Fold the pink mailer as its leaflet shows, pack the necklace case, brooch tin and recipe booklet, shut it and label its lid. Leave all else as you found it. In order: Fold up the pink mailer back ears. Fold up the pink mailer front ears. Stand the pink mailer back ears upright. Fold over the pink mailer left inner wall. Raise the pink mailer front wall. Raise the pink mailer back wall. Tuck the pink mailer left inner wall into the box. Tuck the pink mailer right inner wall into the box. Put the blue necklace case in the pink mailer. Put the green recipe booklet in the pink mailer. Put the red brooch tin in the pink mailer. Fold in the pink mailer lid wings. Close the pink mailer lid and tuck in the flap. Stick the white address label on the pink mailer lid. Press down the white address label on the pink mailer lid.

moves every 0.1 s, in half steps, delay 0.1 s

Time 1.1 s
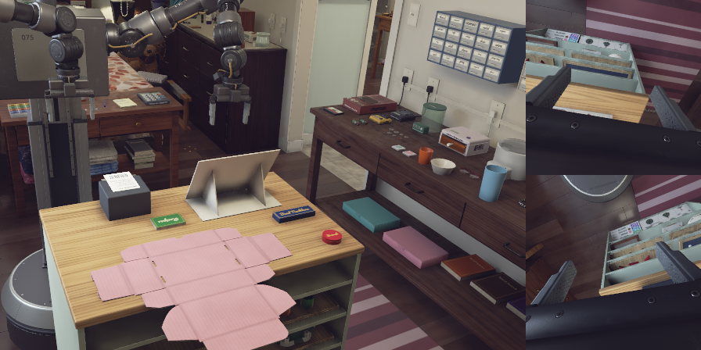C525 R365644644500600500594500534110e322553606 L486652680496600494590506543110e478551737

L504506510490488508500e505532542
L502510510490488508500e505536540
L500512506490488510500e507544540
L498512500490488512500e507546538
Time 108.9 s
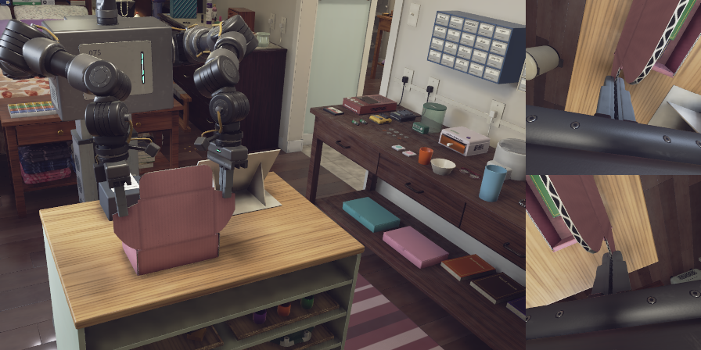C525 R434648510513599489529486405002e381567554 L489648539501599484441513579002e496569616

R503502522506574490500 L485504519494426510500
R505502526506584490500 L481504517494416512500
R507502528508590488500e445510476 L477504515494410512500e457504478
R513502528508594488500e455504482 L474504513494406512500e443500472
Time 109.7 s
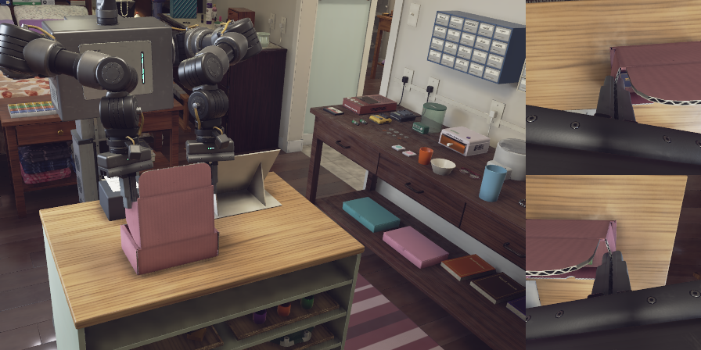C525 R437648520510598482417498445002e380568554 L480648542509598481406502465002e498570616

R516502507504546494540 L490504500496454506540e421490467
R510498502502520498540 L496500500498480502540e431496472
R504494500500502500540 L502496504500498502537
R502488500500494500531 L504490506500506500500
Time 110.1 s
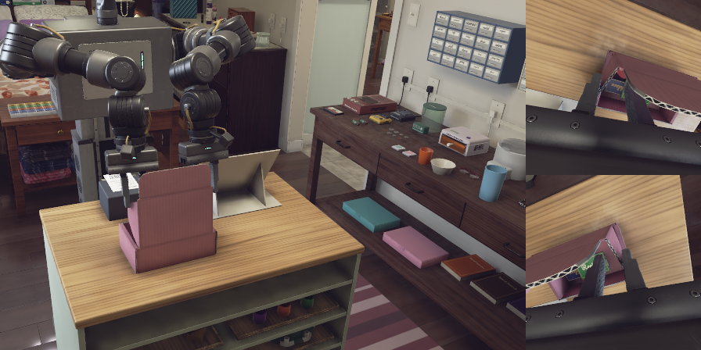C525 R439648521509598481407501464039e383568555 L478648542510598482416499446048e495569615

R500480500498492500500 L506482508500508500500
R498472502500492500500 L502474508500506500460
R489464514e427462485 L500462510500504498460
R475466529504496494460e399458478 L497450514496504496460
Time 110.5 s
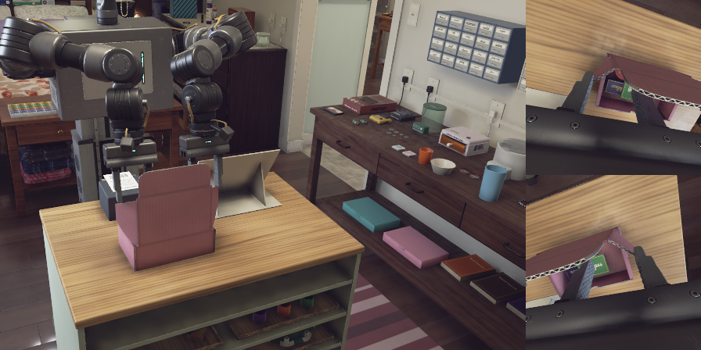C525 R437642522510598482409502459055e380563556 L478642542510598481413499450039e496565617

R454494544511492480460 L491434514494504496461e442446498
R442534548519486463460 L484422509492504494500e426434499
R457576530521486459500 L475426477490504492500e393444484
R482604511519488463460 L470446449492504492500e367476463
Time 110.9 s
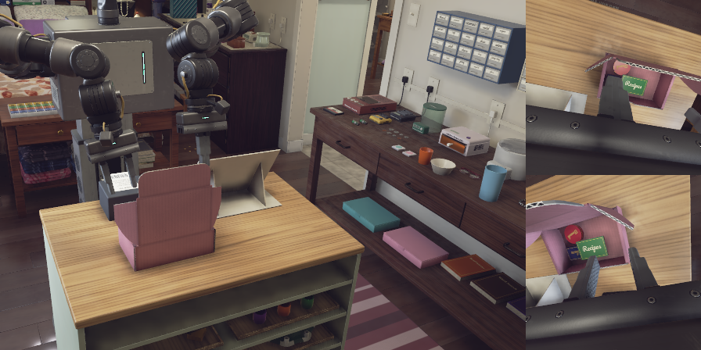C525 R429644530527596490414520454034e361562550 L475629544513596476412500452000e495556621

R506604498515490471500 L480468441494504496500e358502449
R514590496511492478500 L490482450496502498500
R514562496507494486500 L497490470496502498500
R506538500504496492500 L496494486
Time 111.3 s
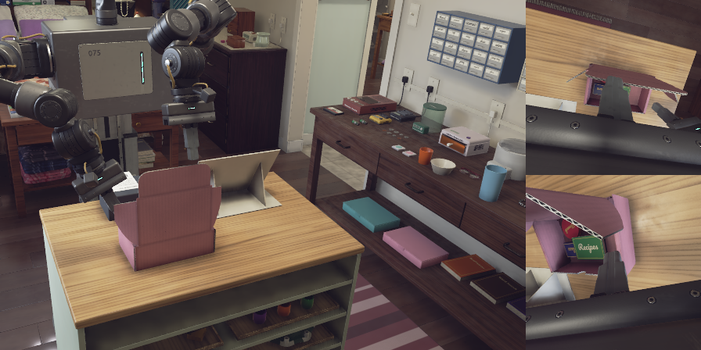C525 R429665530546589503423541451000e345584543 L470621530515595472411500454000e479553616

R502516500 L498498500498500498500
R502508502500500498500
hold
hold
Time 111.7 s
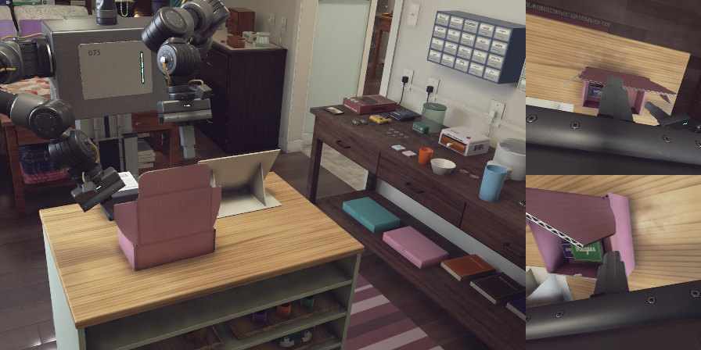C525 R429667530548588503424543451000e344586542 L469620529516594470411501455000e477553616

hold
L506508510
R500502502 L504510510
R496510508500498500500 L503516518500496500500
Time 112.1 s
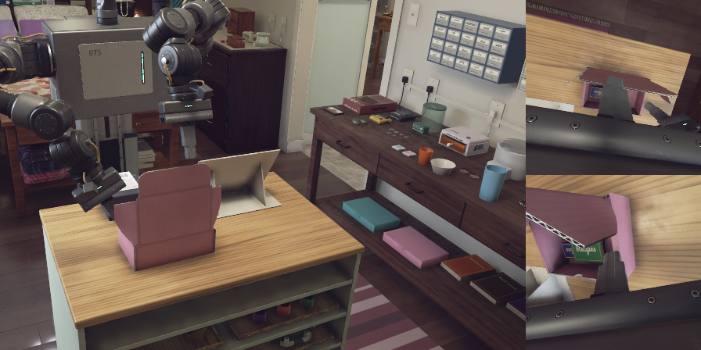C525 R429667530548588503424543451000e344586542 L469620529516594470411501455000e477553616

R495518514500494500500 L499522524500494500500
R496520512 L501528522
R500518506 L504532512500498500500
R500518502 L506530506
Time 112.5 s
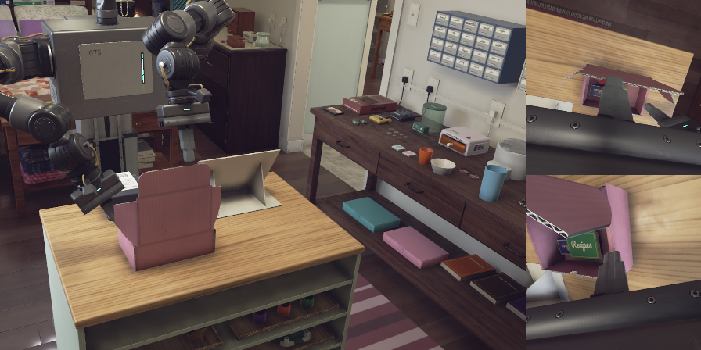C525 R428669532548588504426543449000e343587542 L468623532517594470412500452000e480553616

R502518500 L506524504
R502518500 L504520506
R502518500 L502522508
R502520500 L500524512500500500500
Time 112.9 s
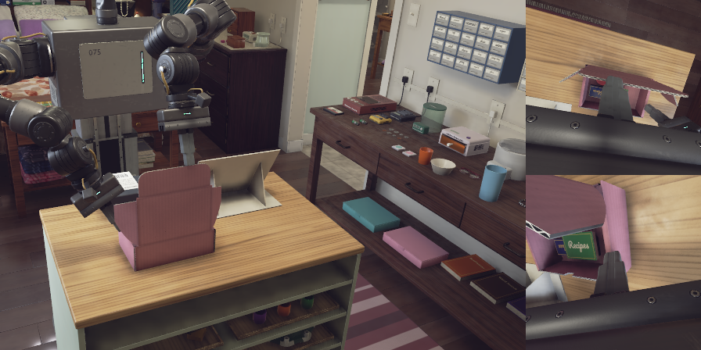C525 R428671532549587504426543449000e343589542 L468625532517594469412500452000e481555616

L495524518500500498500
R502518500502500504500 L489526528498500498500
L485528533494500498500
L483532537492500496500
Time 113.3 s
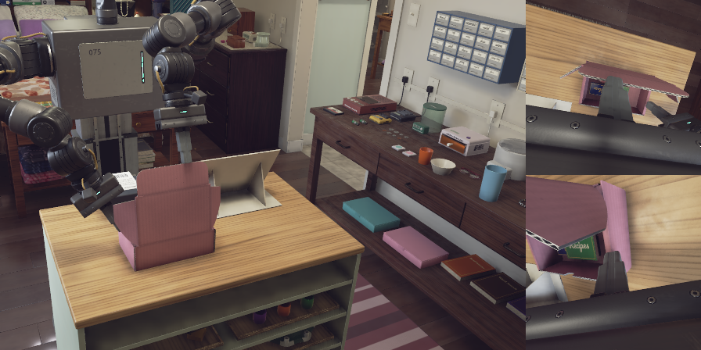C525 R428671532549587504426544449000e342589542 L466626537519592466412500452000e484553618

L483536537492500494500
L483544537490502494500
L485552533490502494500
L487560526490502494500
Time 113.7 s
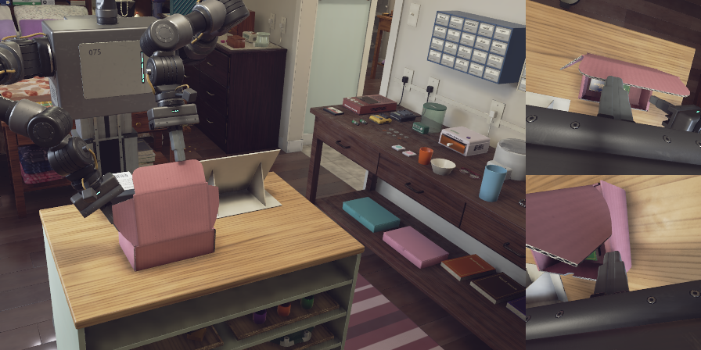C525 R428671532549587504426544449000e343589542 L461631546523587457412500452000e491552621

L491560520488500492500
L494558512486500493500
L500556504488500492500
L506552494490500494500
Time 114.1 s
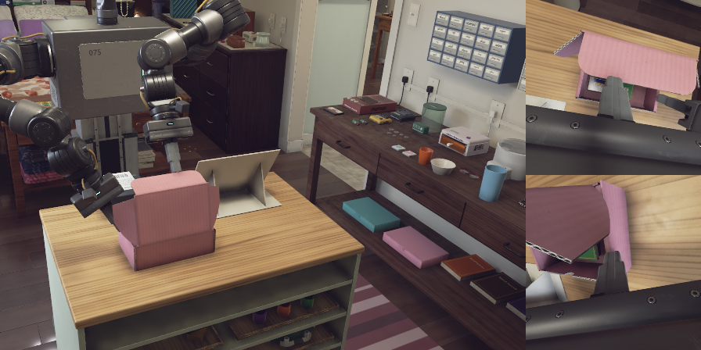C525 R428671532549587504426544449000e342589542 L459641549528581449412500452000e490557618

L510544488492500496500
L510532490
L508516492
L504490498504502502500
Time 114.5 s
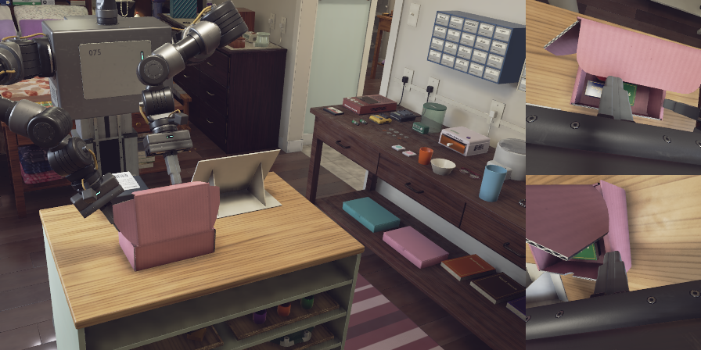C525 R428671532549587505426544449000e342589542 L459647548530579446412500452000e489561616

R502516500 L502466502506502504500
R500502498 L506448498510500506500
R498482496 L510442492512500506500
R494454494498502504500 L512444502510500508500
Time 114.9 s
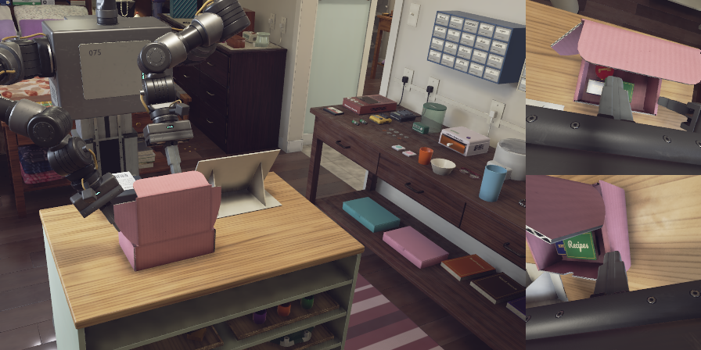C525 R427670532548588505426543449000e342588542 L460637547527583451412500452000e491555619

R488430492498502506500 L515452515506500510500
R477416485498504508500 L541470525507502516500
R473410473496504510500e442440514 L575488521509502522500e533496519
R476414457496506512500e455436516 L605508514511502526500
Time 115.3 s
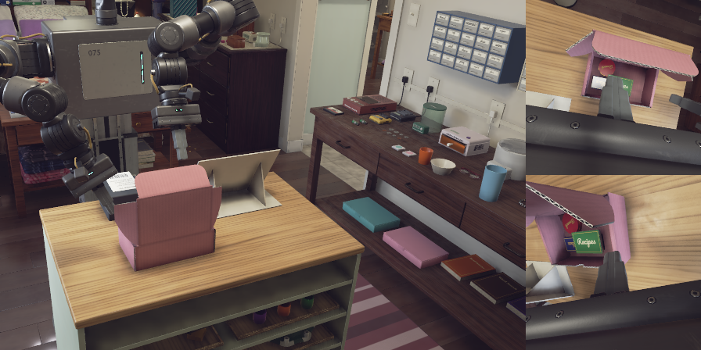C525 R423656529545589502423540450000e340580543 L464630550519587455412495453000e497551624

R488424444496508512500 L616522508513502530500
R512456434497508514500 L608544496515504531500
R536490431495508514500 L587560483515504531500
R548518446496506510500 L555570472513502526500
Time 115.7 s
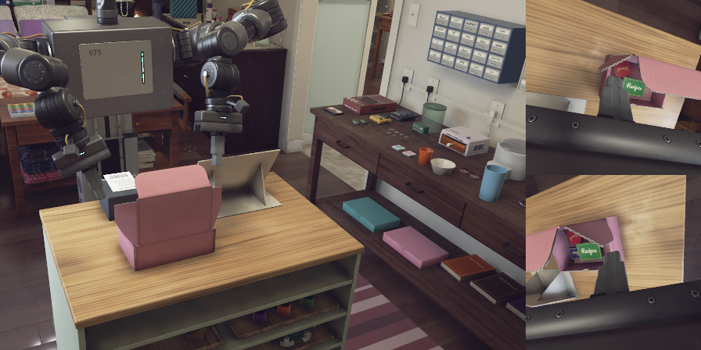C525 R423643516536593497417530454000e349567546 L487637550497594465414479453000e519562634

R545530466496504506500 L527568467509502518500
R531528485498502504500 L505550476504502512500
R520516495498502502500 L500532486502500506500
R512508502
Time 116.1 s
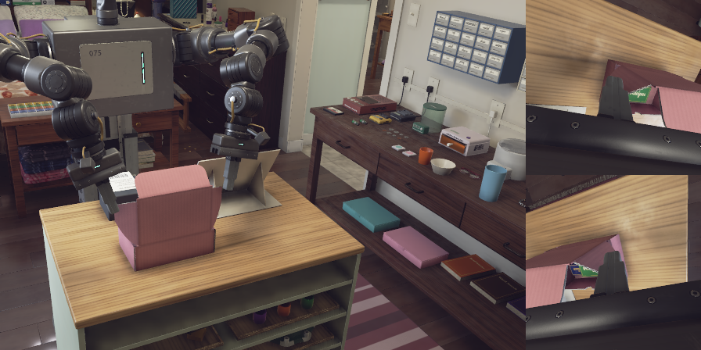C525 R430647511533594496415527455000e359570547 L491647545487594469416473453000e518570631

L504506502500500500500
hold
hold
hold
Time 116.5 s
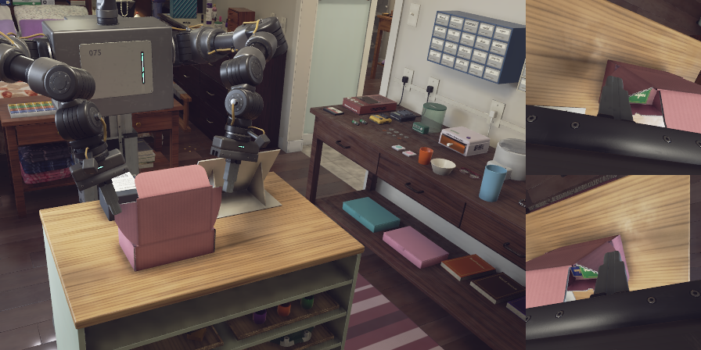C525 R431648511533594495415527455000e361570547 L491648544487594470416473453000e518571630

hold
R512500502 L496502492
R524500503 L489502484
R528502511 L481502485
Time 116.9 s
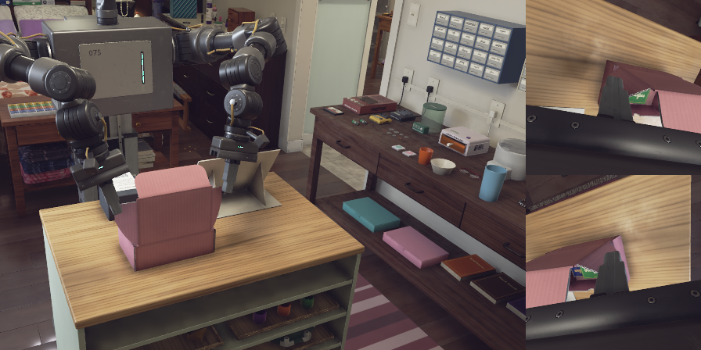C525 R432647511533594495415527455000e361570547 L490648543487594470416473453000e517571629

R527504515 L480504491
R521502519 L478502497
R519500519 L478502499500500502500
R519500515 L482502499500500502500
